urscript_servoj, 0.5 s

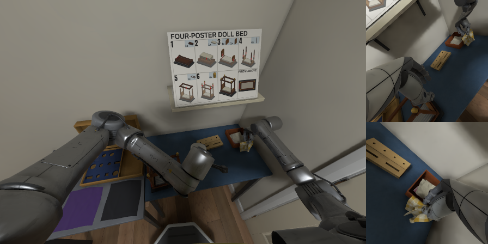R joints 17 41 -11 86 41 -74 1, 605 -482 88, -25 -7 -97, 95 16 -26, 0, tips 18 47 132, 25 61 135, 6 58 133, -11 46 60. L joints 71 17 -96 129 27 -101 116, 415 -104 233, 0 0 -100, -98 20 0, 32, tips 15 -27 134, 25 -75 135, 7 -75 135, -11 -43 72. Torso joints 862. Base. Head -4 45. Camera 137 -8 783, 70 -5 -71, -7 -100 0
servoj([0.3006, 0.7132, -0.1974, 1.5058, 0.7126, -1.2903, 0.0193]) # right
rq_move(255) # right
set_thumb([0.018, 0.047, 0.132]) # right
set_index([0.025, 0.061, 0.135]) # right
set_middle([0.006, 0.058, 0.133]) # right
set_ring([-0.011, 0.046, 0.060]) # right
servoj([1.2372, 0.3031, -1.6800, 2.2590, 0.4753, -1.7666, 2.0279]) # left
rq_move(176) # left
set_thumb([0.015, -0.027, 0.134]) # left
set_index([0.025, -0.075, 0.135]) # left
set_middle([0.007, -0.075, 0.135]) # left
set_ring([-0.011, -0.043, 0.072]) # left
set_torso([0.862])
set_base([0.000, 0.000, 0.0000])
set_head([-0.0687, 0.7849])

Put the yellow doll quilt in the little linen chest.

servoj([0.3819, 0.6971, -0.2389, 1.3982, 0.7111, -1.2673, -0.0246]) # right
set_thumb([0.019, 0.063, 0.126]) # right
set_index([0.024, 0.051, 0.132]) # right
set_middle([0.006, 0.052, 0.130]) # right
set_index([0.025, -0.074, 0.135]) # left
set_ring([-0.011, -0.043, 0.071]) # left
set_base([0.000, 0.000, -0.0005])
